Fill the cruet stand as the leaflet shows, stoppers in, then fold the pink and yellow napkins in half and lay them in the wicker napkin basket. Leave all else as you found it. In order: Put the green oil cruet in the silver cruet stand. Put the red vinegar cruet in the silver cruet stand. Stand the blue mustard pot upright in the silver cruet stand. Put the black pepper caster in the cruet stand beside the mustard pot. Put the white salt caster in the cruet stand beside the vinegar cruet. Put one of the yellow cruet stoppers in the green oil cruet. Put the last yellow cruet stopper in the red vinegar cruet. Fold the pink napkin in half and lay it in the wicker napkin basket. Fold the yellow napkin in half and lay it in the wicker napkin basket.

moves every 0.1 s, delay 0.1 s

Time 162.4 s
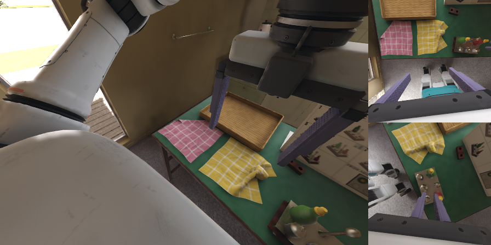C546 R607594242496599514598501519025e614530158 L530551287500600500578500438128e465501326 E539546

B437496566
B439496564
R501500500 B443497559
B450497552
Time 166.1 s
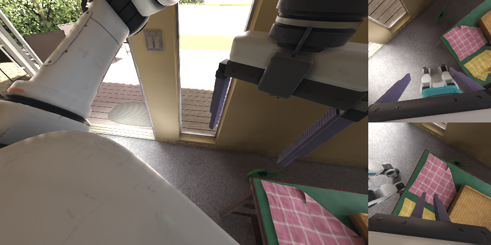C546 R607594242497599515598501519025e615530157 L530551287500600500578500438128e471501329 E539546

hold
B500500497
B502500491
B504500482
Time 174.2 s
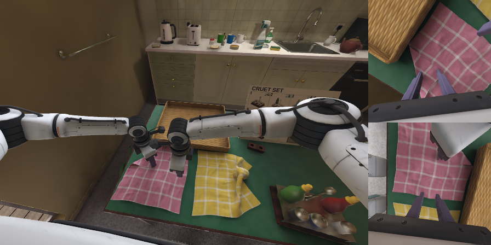C546 R497634307500600500516500599037e566543292 L458647324500600500559500419046e394551296 E509546

R500500500
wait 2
L500502500500500500490
L501502501500500500490
L501502501500500500490
R500500500 L501502501
L502502501
L501502501500500500490
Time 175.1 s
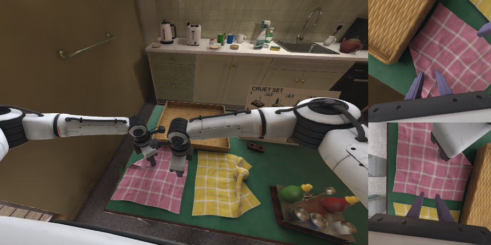C546 R497634307500600500516500599037e566543292 L458647324500600500559500419036e395551296 E509546

L501502501500500500490
L501502502500500500490
L502502502
L501502501500500500490
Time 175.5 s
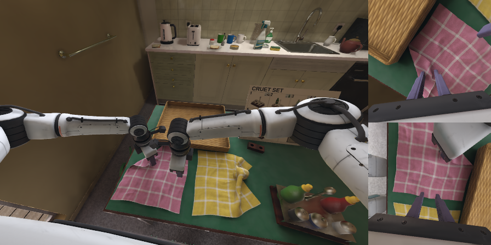C546 R497634307500600500516500599037e566543292 L459647324500600500559500419026e395552296 E509546

L501502501500500500490
L501501501500500500492
L501501501500500500492
L500500500500500500495
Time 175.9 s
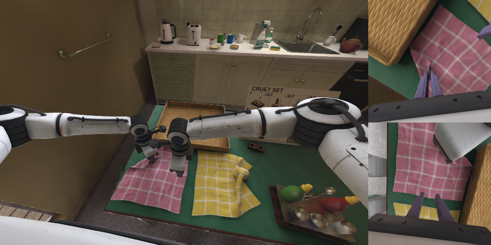C546 R497634307500600500516500599037e566543292 L459647325500600500559500419007e396552296 E509546

L500499500
L500498500
hold
L500498500
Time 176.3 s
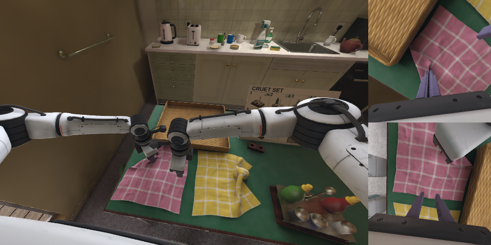C546 R497634307500600500516500599037e566543292 L459646325500600500559500419002e395551296 E509546

L500498500
hold
hold
hold
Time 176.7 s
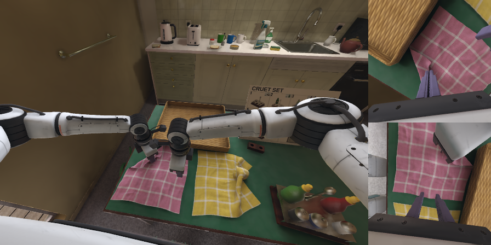C546 R497634307500600500516500599037e566543292 L459646325500600500559500419002e395551296 E509546

L499495502
L496490505
L493484509
L490481513
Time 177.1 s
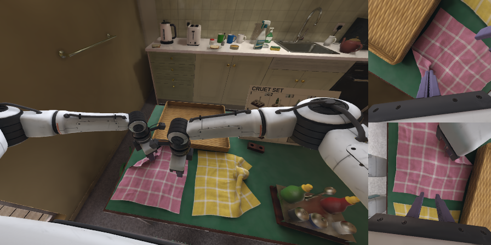C546 R497634307500600500516500599037e566543292 L458642327500600500559500419002e394549296 E509546

L488483517
L486490520
L485499520e499495500
L486505519
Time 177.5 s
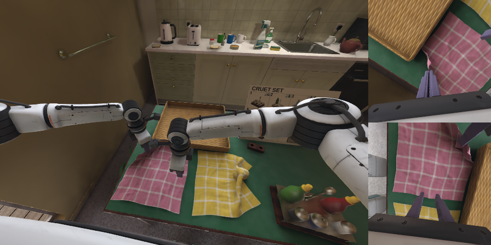C546 R497634307500600500516500599037e566543292 L452637335500600499559499419002e392546295 E509546

L489508515501500500500
L492510511
L492511510
L493511509
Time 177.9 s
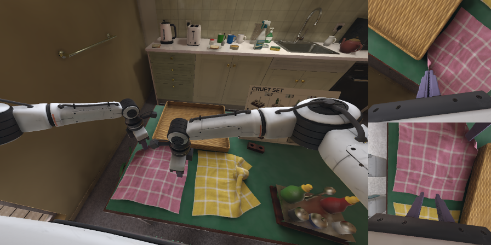C546 R497634307500600500516500599037e566543292 L447641341500600500559500419002e393548295 E509546

L495510508
L496508506500500500523
L497505503
L499502501
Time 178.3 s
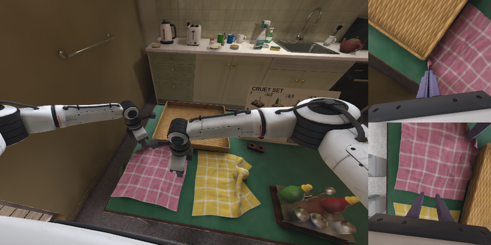C546 R497634307500600500516500599037e566543292 L446645343501600500559499419002e394550296 E509546

hold
hold
hold
L500499500
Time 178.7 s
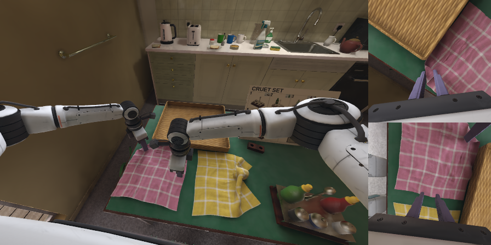C546 R497634307500600500516500599037e566543292 L446645343500600500559500419025e394550296 E509546

L500495500
L500490500
L500484500
L500479500
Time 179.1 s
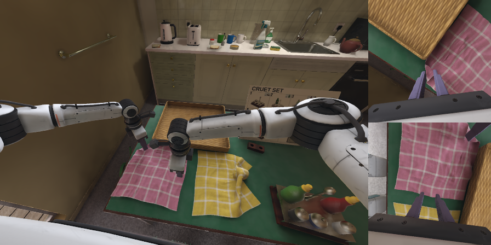C546 R497634307500600500516500599037e566543292 L446641343500600500559500419025e393548295 E509546

L500481500
L500488500
L500495500
L500498500
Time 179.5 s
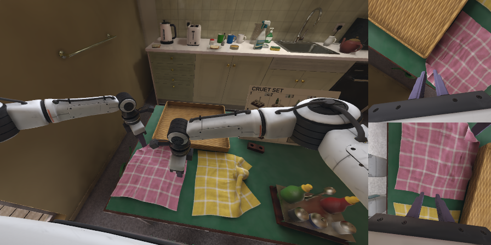C546 R497634307500600500516500599037e566543292 L446635343500600500559500419025e392546295 E509546

hold
hold
R499505501500501500500 L500501498500502500513
R498511503 L498502495500504500500
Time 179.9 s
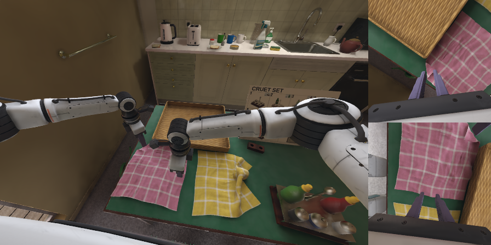C546 R496635307500600500517500599037e566544292 L446635343500600500558500418025e392546295 E509546

R498514503500501500500 L496503491500508500500
R498513502500502500500 L494503488500512500500
R499507502 L493503485500515501500e490497492
R499502501 L493503483500517500500e490496492
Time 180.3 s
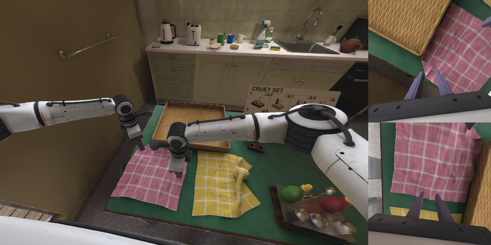C546 R496640308500600500519500598037e564547291 L443636338500600500543500410038e389545292 E509546

L493503482500518500500
L492504482500517500500
L492504482500517500500
L492504483500517500500
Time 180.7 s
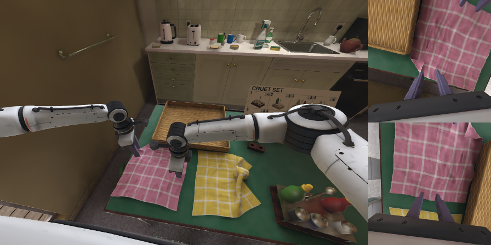C546 R495639308500600500519500598037e564547292 L440637330500600500518500402038e383544287 E509546

L493504483500517500500
L493504483499517500500
L493503483499516500500
L493503486500514500500
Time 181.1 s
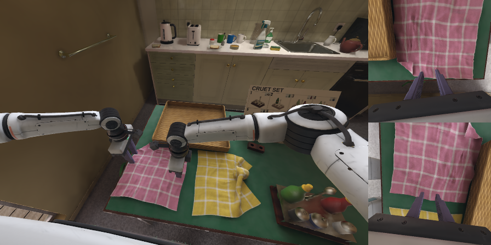C546 R495640308500600500519500598037e564547291 L437639322500600500492500400038e379544282 E509546

L495502490500510500500
L497501494500506500500
hold
L500500499
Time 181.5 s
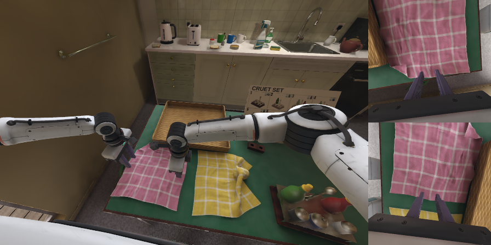C546 R496640308500600500519500598037e564547292 L435639319500600500481500402038e377544280 E509546

L500500500
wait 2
R500503500 L501503500
R499506499 L502506499
R498511499500499500500 L502511498
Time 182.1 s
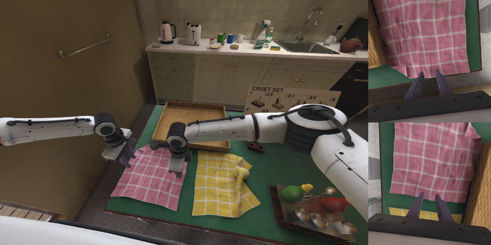C546 R496640308500600500519500598037e564548291 L435640319500600500482500402038e378544281 E509546

R499514500 L502514498
R500513500 L501513499
R500510500 L501510500e504502504
R500507500 L500507500e503501503
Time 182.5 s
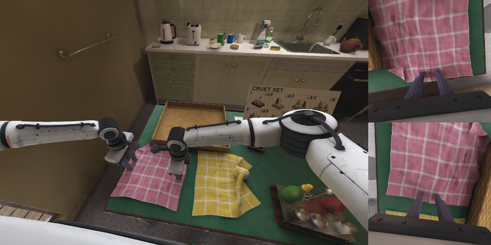C546 R495646308500600500518500598037e563551291 L436646319500600500482500402038e379546282 E509546

R500505500 L500505500e502501502
R500503500 Le501500501
L500503499
hold
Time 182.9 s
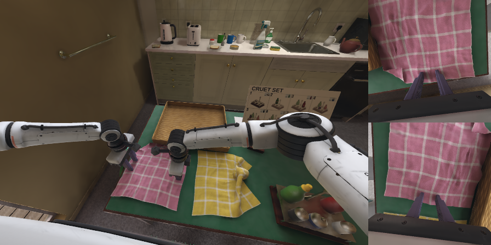C546 R495648308500600500518500598037e562552291 L436647319500600500482500402038e379547283 E509546

hold
R500502500500500500490 L501503499500500500490
R501502500500500500490 L501503499500500500490
R501502500500500500490 L502503499500500499490
R501502500500500500490
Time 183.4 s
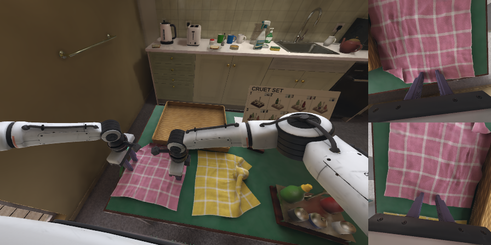C546 R495648308500600500518500598028e562552291 L436647319500600500482500402029e380547283 E509546

L501503500500500500490
L501503500500500500490
L501503500500500499490
hold
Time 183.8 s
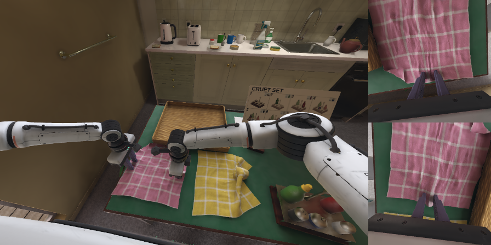C546 R495648308500600500518500598020e562552291 L436647319500600500482500402019e380547283 E509546

hold
R502502500500500500490 L501503499500500500492
R502502500500500500490
R502502500500500500497 L502503499499500500490
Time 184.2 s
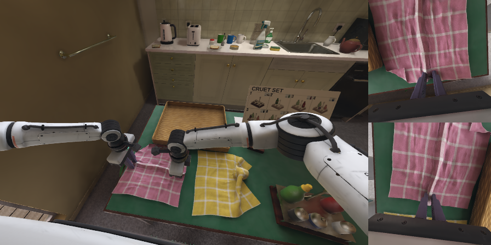C546 R495648308500600500518500598011e563552291 L437647319500600501482500402019e380547283 E509546

R503502500
R503502500500500500495 L502503499500500499494
L502503499500500499495
R503502500
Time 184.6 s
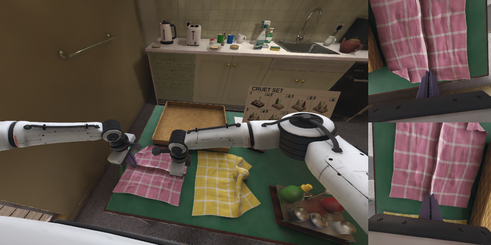C546 R496648308499600500518500598002e564552291 L437647319500600501482500402002e380547283 E509546

hold
R502501500 L501502498
R502500500 L501501498
R502499500 L501500499
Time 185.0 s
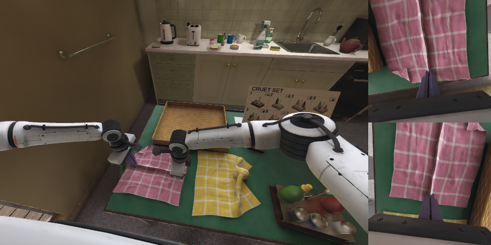C546 R496647308500600500518500598002e564552291 L437647319500600500482500402002e380547283 E509546

R501498500 L501499499
R500497500 L500498499
L500498500
hold
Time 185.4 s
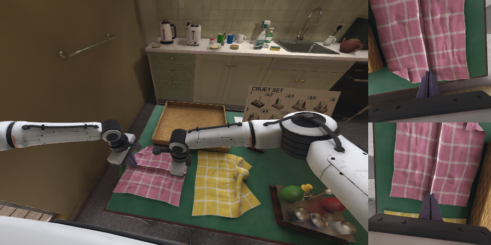C546 R496647308500600500518500598002e564551291 L438647318500600500482500402002e380547283 E509546

hold
hold
R500495500 L500495500
R501490500 L500490500
R502483500 L501483501
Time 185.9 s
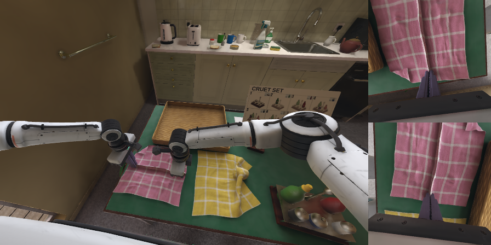C546 R496645308500600500518500598002e565550291 L438645318500600500482500402002e379546282 E509546

R503475501 L503475501
R505466503e508479502 L505466502
R506459504e508473502 L506459504
R507455504 L507456504
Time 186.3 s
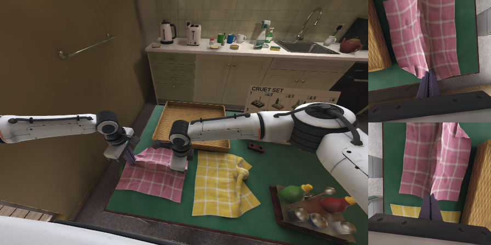C546 R498633309500600501518500598002e569541292 L439633319500600500482500402002e378541281 E509546

R508455506 L509455506
R512457512500500499500 L513457512
R516462520501500499500e506489499 L517462519501499500500e514485517
R522473531503500499500e514484496 L522472530502499500500
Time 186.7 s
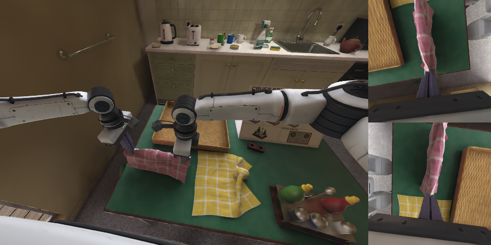C546 R502613313500600501518499598002e574532291 L444613324501600501482501402002e381535285 E509546

R527484540505499499500e513485496 L526483538503499500500
R528491545505499499500e510493497 L528491542503499500500
R528495545505499499500e508499498 L528495544504499499500
R528496546506499499500e507499498 L528496544504500499500
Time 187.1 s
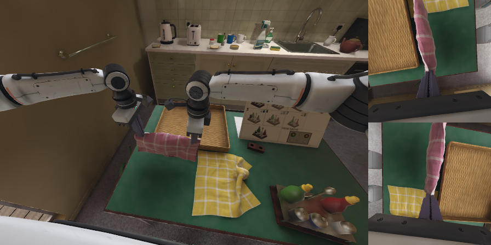C546 R514606330501600506517493598002e578528290 L455606340501600504484504401002e394533297 E509546

R528496546506499499500e504501499 L528497544504500499500
R529496546506500499500e501501500 L529497544504499499500
R529496546506500499500e501501499 L528496545505499500500
R528496546506499499500e496502501 L528496545505499500500
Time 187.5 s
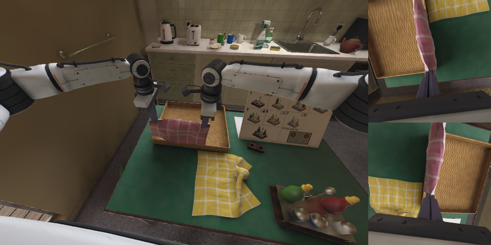C546 R526604350502599514516485598002e579529289 L468604359502600509485509402002e411532306 E509546

R528496545506499499500 L528497544505499499500
R526498544507499499500 L526499543505499499500
R523500542508499499500 L523501542506499499500
R518504539510500498500 L518505539508500499500
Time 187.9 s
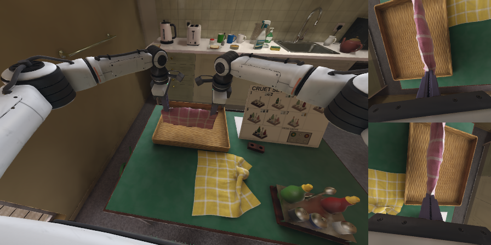C546 R539603370503597523514477596002e575532291 L480602378502599515486515402002e432534311 E509546

R512509534511500498500 L512510535510500499500
R507514531512500498500 L507515532512500499500
R503518527513500498500 L504519528512500499500
R501521515e499510499 L501522516508500499500
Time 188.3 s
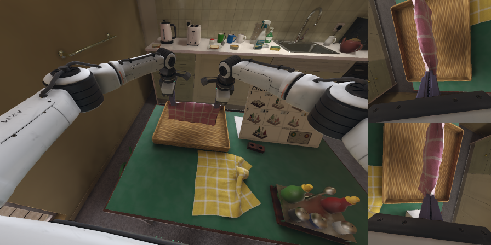C546 R544607384506592538513462591002e572537291 L485607392504596528487528405002e440539312 E509546

R499524500502500500500e500508500 L499524501
R497522487496500501500 L498522488498500500500
R496520478491500502500 L497520479494500501500
R497518476489500502500 L496519476492500501500e494503500
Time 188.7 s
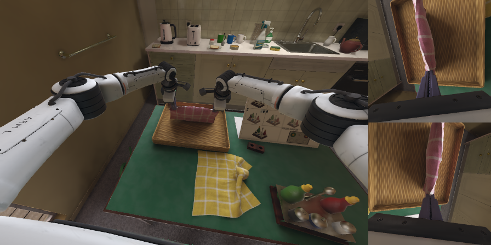C546 R543617383506592538513461591002e572541291 L485617391504595530487530406002e437543311 E509546

R497520475489500501500 L496520475491500501500
R496522475490500501500 L496520475491500501500
R496522474489500502500 L496523474491500501500
R497522473489500502500 L496523474491500501500
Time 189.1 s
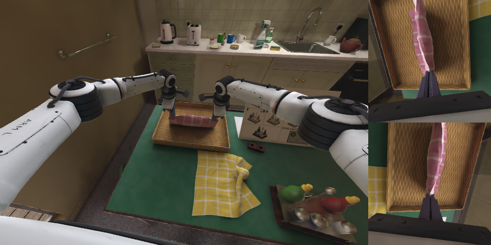C546 R542626372503597523514477596002e572545291 L483626380503598517486517402002e435546311 E509546

R496522474490500501500 L496523474491500502500
R497523475490500501500 L497522475491500502500
R496522476490500501500 L497521475492500501500
R497518480492500501500 L497517480495500500500
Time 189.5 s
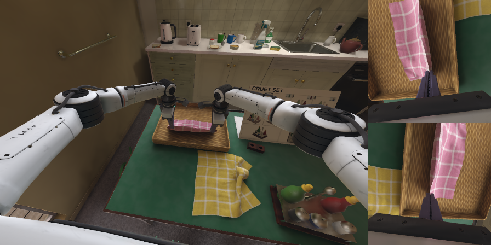C546 R540636361501600508514492599002e571550290 L482636369500600504486504401002e434551310 E509546

R498513484495500501500 L498514484497500500500
R498510488497500501500e503501499 L498510488
R499507492498500500500 L499507491
R500503496 L499504496
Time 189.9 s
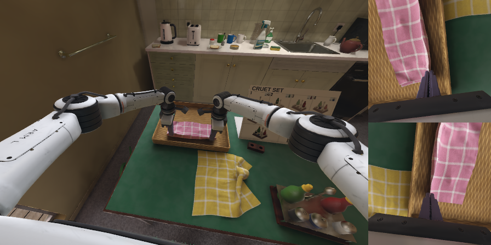C546 R539642354500600501514499599002e571552290 L481641362500600500486500401002e431553309 E509546

hold
hold
hold
R500500500500500500518 L500499500500500500518
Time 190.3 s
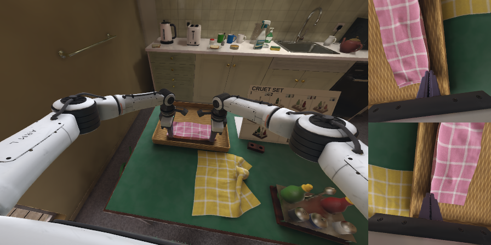C546 R539642354500600500514500599002e572552290 L481642362500600500486500401002e431553309 E509546

hold
L500500500
hold
hold
hold
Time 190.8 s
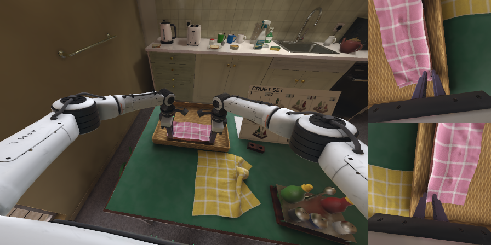C546 R539642354500600500514500599020e572552290 L481642362500600500486500401020e431553309 E509546

hold
hold
R500494499 L501494499
R501486497 L501486498e496488502
R502475495 L502474495
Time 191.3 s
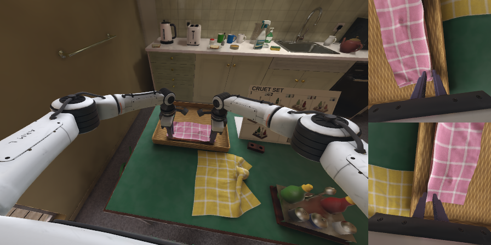C546 R540639353500600500514500599020e574550289 L481639361500600500486500401020e430551310 E509546

R503469491500499500518 L504467490500500500518
R509472480500496500500 L508472478
R514480468499493501500 L514481466499499500500
R518491460499490501500 L517492457499498500500
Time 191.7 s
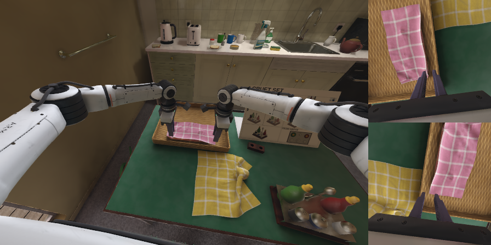C546 R543628344500600501508499600038e588543286 L485628352500600501487501401037e424545310 E509546

R520500455499488500500e544491478 L519500452499498500500
R520504452499487500500e540492477 L519504450499498500500e499499500
R520504452499487500500 L519503450499498500500
R521504452499487500500 L520503450499498500500
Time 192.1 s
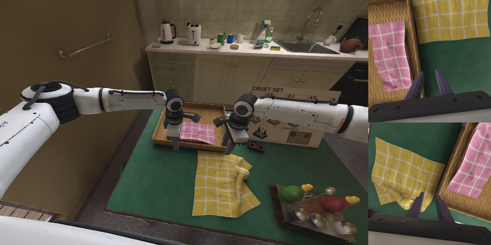C546 R552628324500600501490499599038e606539276 L493628331500600501490501401038e422544310 E509546

R521505452499486500500 L520504450499498500500
R520504452499486500500 L519503450
R520505452499487500500 L519503450500498500500
R520509453499489500500e524498469 L519503451500498500500e521505502
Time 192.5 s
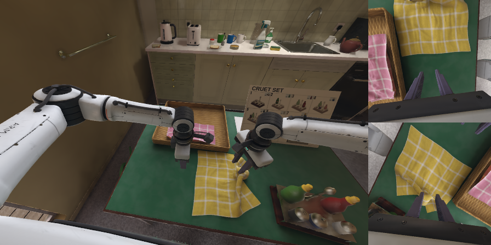C546 R561630303500600501469499595038e620539262 L502630309500600501493501400038e428547310 E509546

R519513455499490500500 L520504451499498500500e525505502
R517516461 L519508451e529510500
R514519466499498499500 L518512453499499500500e529515498
R510515477 L516516458e529517496
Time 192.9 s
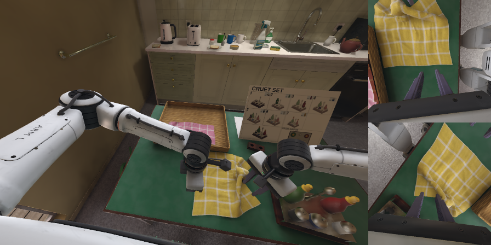C546 R568637286500600500461500592038e628541250 L510633287500600500495500400038e440551310 E509546

R506510486500500500500 L514518464e526517495
L510515475e518513495
R501501498 L506510486
L502505494
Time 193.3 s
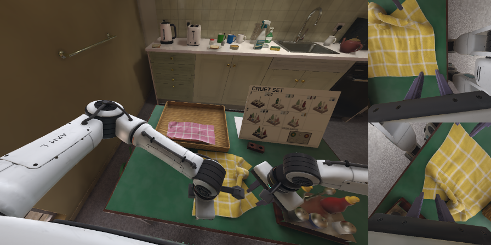C546 R570640282500600500461500592038e629542247 L514640276500600500495500400038e449557308 E509546

L501502498
hold
hold
R499506501 L499505500
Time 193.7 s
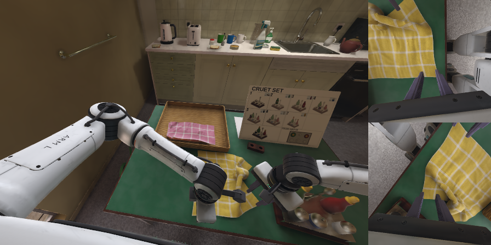C546 R570640282500600500461500592038e629542246 L515640275500600500495500400038e449558308 E509546

R499511500 L499511500
R500515500 L499515499
R500515500 L500515499
R500512500 L500512500
